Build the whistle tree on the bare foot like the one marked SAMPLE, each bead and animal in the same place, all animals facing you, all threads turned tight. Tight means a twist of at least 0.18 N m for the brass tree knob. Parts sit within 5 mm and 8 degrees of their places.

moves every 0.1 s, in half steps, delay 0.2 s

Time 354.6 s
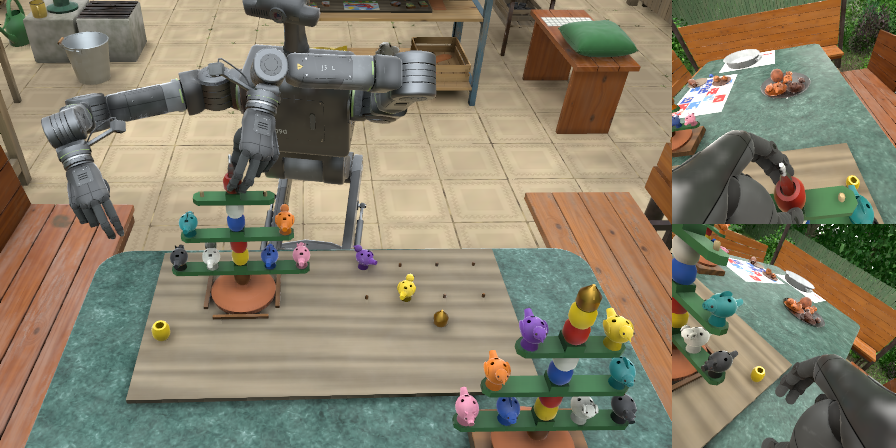C539 R390706498523597491538483409045t515517624i524576625m506577625r490540566l478539560e351692594 L457672493457589487470499595032t515477624i524430625m506430625r490458556l478458551e546641545

Lt500506500r500502503
Lr500501506l500501504
Ll501503504
L509484504i499500500r500500503l501502506
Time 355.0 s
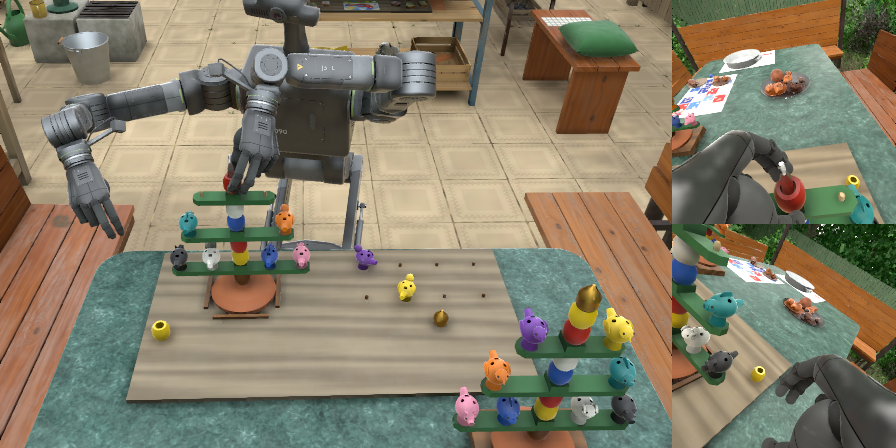C539 R390706498523597491538483409045t515517624i524576625m506577625r490540566l478539560e351692594 L457672494457590487470499596041t515481624i524424625m506425625r490459557l478459552e546641545

L519462507r500500502
L531450509499504498500r500500502l500500503
L543456508497512495500r500500502
L547476504495522492500t500505500i500495500m500496500r500500502l500500501
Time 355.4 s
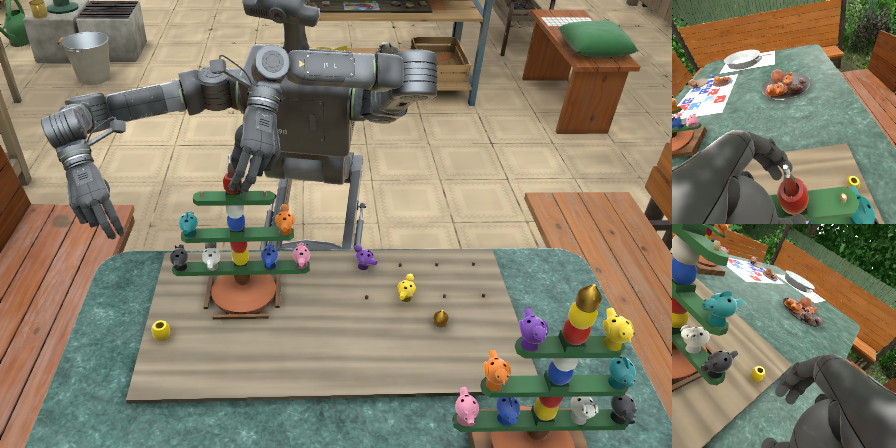C539 R390706498523597491538483409045t515517624i524576625m506577625r490540566l478539560e351692594 L457670494457590487470499596045t515483624i524423625m506423625r490460562l479461557e547640546

L545500500492530491500r500500502e552514503
L541518498491534489500
L541522498490534488500
L542522499490536488500
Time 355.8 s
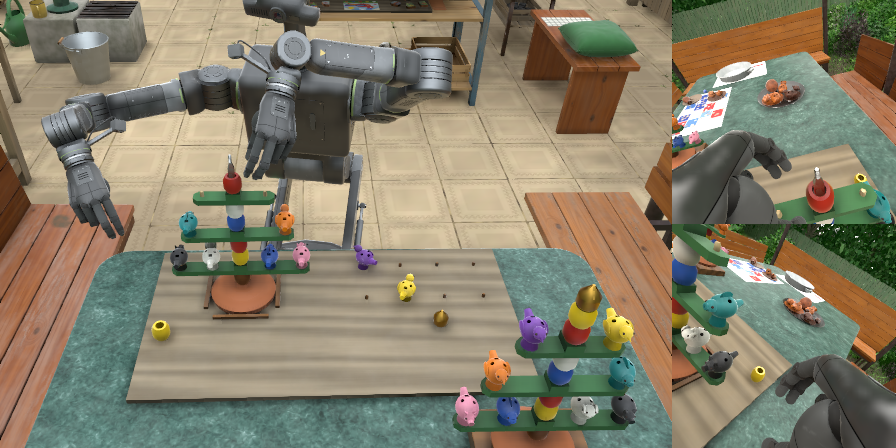C539 R390706498523597491538483409045t515517624i524576625m506577625r490540566l478539560e351692594 L466664495460591490484504599051t515486624i523420625m506420625r490460565l478461559e556641547

L542522499493536488500
L544524498493536488500
L544524498491536489500
L547528499491536489500
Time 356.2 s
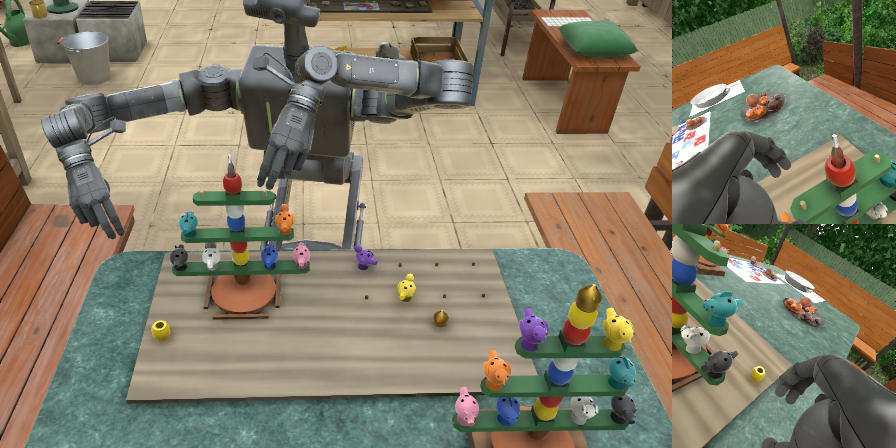C539 R390706498523597491538483409045t515517624i524576625m506577625r490540566l478539560e351692594 L475669494466594493510511599054t514488624i523419625m506419625r490460566l478461559e567647547

L548530498491534489500e545534507
L551534499490534488500e544534510
L556538498490536488500e546536513
L558544499491536486500e546542513
